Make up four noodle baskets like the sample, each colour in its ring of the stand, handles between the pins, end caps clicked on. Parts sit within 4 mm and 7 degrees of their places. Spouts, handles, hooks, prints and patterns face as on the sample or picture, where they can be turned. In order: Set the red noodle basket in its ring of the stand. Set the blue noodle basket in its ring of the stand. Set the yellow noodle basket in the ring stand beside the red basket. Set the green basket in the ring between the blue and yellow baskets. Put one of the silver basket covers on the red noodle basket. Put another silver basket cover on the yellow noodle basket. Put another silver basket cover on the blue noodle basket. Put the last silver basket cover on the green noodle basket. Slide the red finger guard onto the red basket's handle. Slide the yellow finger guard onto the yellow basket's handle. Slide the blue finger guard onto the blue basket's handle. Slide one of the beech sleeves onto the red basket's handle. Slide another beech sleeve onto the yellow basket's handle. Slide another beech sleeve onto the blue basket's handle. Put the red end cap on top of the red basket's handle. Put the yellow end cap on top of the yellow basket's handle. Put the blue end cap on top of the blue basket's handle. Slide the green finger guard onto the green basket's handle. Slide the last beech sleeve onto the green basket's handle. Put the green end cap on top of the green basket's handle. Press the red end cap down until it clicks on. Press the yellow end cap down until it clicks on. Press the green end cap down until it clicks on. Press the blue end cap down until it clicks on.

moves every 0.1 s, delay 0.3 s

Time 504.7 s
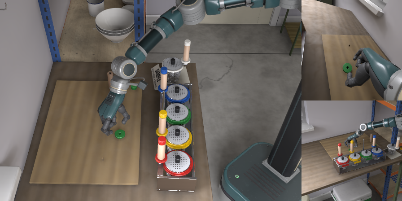C547 R473751452518597484432500426030t516516607i516578607m506544574r490541566l479539560e538675528

hold
hold
R505509497e501504492
R507518495500501500500
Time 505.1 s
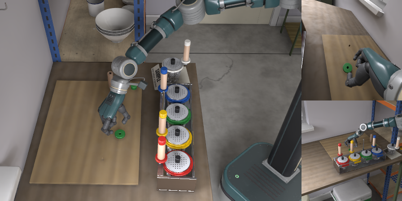C547 R473751452517597484432500427030t516516607i516578607m506544574r490541566l479539560e538675528

R507521496
R504515499
R503507500
R502502501
